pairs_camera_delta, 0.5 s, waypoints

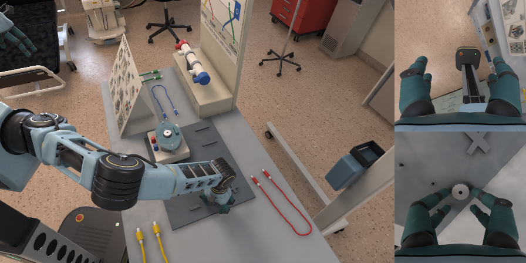R 69 257 844, 0 63 78, 84 42 -34, 38, tips 18 -27 131, 19 27 132, -19 27 131, -19 -27 131. L -692 -311 889, 0 63 78, 99 12 -10, 112, tips 19 66 131, 19 -66 131, -19 -66 131, -19 66 131. Base. Camera 848, 0 -63 -78

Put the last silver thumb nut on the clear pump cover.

R: position x=+0 y=+1 z=+2 grip=-28 thumb thumb_x=+0 thumb_y=+10 thumb_z=+0 index index_x=+0 index_y=-10 index_z=+0 middle middle_x=+0 middle_y=-10 middle_z=+0 ring ring_x=+0 ring_y=+9 ring_z=+0 | L: position x=+0 y=+0 z=+0 rotation rx=+0.0 ry=+0.1 rz=+0.0 | base forward=+0 left=+0 turn_left=+0.0
